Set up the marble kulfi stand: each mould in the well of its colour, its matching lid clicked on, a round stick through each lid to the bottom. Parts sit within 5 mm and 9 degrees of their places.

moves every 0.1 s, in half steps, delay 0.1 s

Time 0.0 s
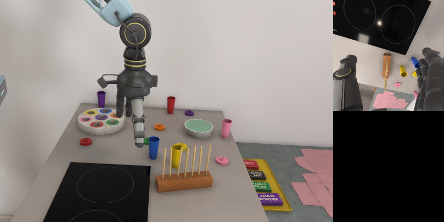C525 R481609456500600500472500596152t500408676i530590678m500590678r470590678e390469452

hold
Ri500503499r500503499
Ri500513494r500513494
Ri500520490r500520490
Ri500528482r500528482
Ri500522485r500522485
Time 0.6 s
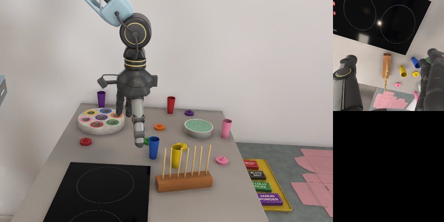C525 R481609456500600500472500596152t500408676i530609669m500590678r470609669e390469452

Ri500515489r500515489
Ri500507494r500507494
hold
Ri500501499r500501499
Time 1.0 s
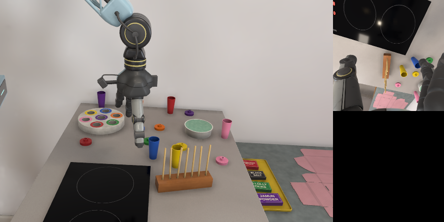C525 R481609456500600500472500596152t500407676i530622660m500590678r470622660e390469452

R502500506t500504500m500497500
R504502513t500507500m500493500
R507504521500498500500t500510500m500490500
R505504523t500511500m500490500
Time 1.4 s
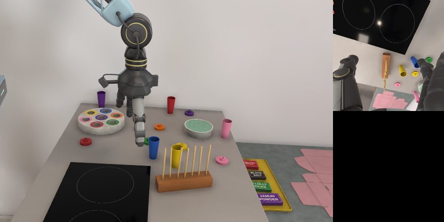C525 R482610459500600500472500596145t500414676i530623659m500583679r470623659e391469453

R507510529500498500500t500510499m500490499
R512518536500498500500t500508499m500489499
R514524542500496500500t500506499m500489499
R512524544t500506500m500490500
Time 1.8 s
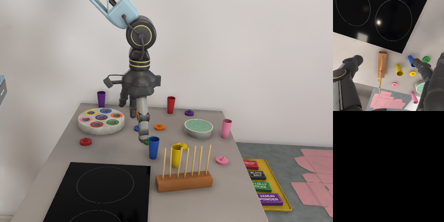C525 R484613466500600500470500595121t500425676i530623659m500569678r470623659e396471455

R512526544500498500500t500507500m500490500
R515528546500496500500t500508500m500489500
R515530548t500508500m500488500
R513530546500498500500t500509500m500488500
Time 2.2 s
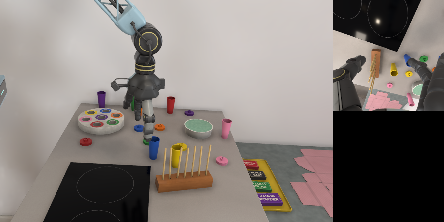C525 R488619476500600500468500595101t500432676i530623659m500557678r470623659e402475458

R513528546499496498500t500509500m500488500
R513530546501496497500t500509500m500489500
R513530546502496499500t500509500m500495500
R513530546t500509500m500496500
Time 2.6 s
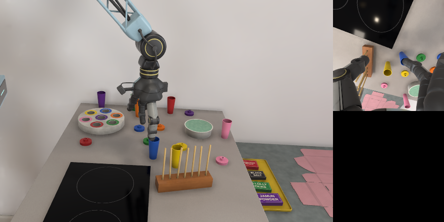C525 R490626487500600500466500594080t500441676i530623659m500544678r470623659e409479462

R515530546500496500500t500509500
R515530546t500509500
R514530544500496500500t500500499
R513528540t500506499i500500499m500488498r500500499
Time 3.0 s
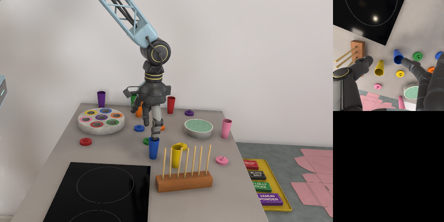C525 R494633496499600500463500593069t500450676i530623659m500543678r470623659e416484466

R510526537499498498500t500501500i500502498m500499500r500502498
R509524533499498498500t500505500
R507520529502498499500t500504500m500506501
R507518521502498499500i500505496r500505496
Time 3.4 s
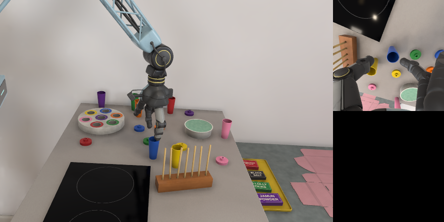C525 R496638504500600500462500592064t500453676i530621660m500541678r470621660e421488470

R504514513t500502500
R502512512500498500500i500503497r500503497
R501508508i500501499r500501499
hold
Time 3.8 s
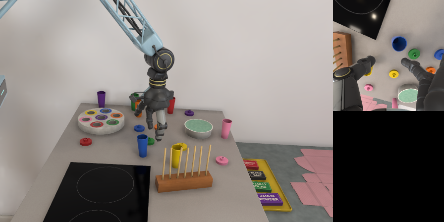C525 R497641507500600500461500592064t500455676i530625657m500542678r470625657e423490472

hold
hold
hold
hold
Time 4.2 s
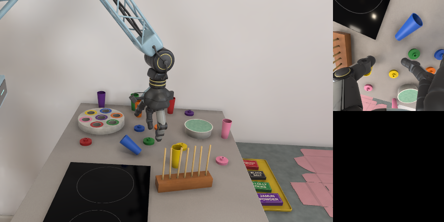C525 R497641507500600500461500592064t500455676i530625657m500542678r470625657e423490472

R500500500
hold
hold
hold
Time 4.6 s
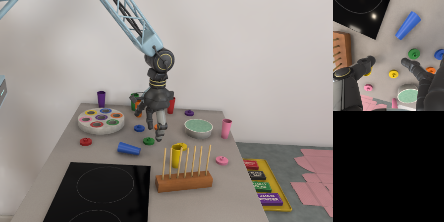C525 R497641507500600500461500592064t500455676i530625657m500542678r470625657e423490472

R492496501501504496500
R482494504504510492500
R466498507505516488500
R458506507505520484500
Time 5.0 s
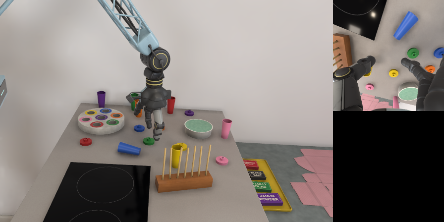C525 R493640507505600502467500595064t500455676i530625657m500542678r470625657e419486473

R451514510504522480500
R451514510504524480500
R457514510503520482500
R465514507501516485500
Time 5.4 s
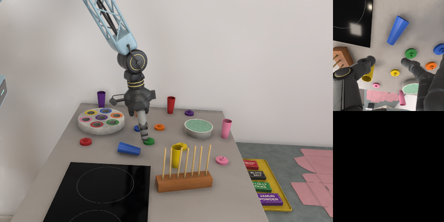C525 R483643509520598503484500599064t500455676i530625657m500542678r470625657e410480483

R468512506502514487500
R471510507501514489500
R477508505499512490500
R478508505499510490500
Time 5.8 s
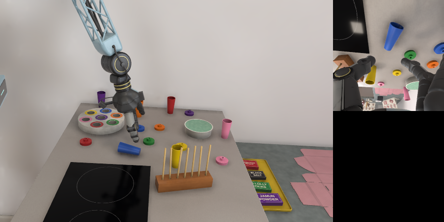C525 R477646511529596501494500600064t500455676i530625657m500542678r470625657e404478496

R478510505499510492500
R478508505499510492500
R478508505499510490500
R478508505499510490500
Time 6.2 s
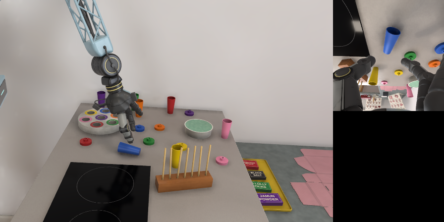C525 R473648512535594499502500600064t500455676i530625657m500542678r470625657e399479510

R479510507499510490500
R480510504499510490500
R481510506499510490500
R475512506496514489500
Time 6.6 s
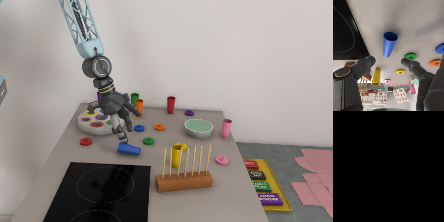C525 R468650513542591496510499599064t500455676i530625657m500542678r470625657e392482524

R475516506496514487500e459532587
R477514507496512489500e467530572
R486512502498510492500e474526557
R493508498499506496500
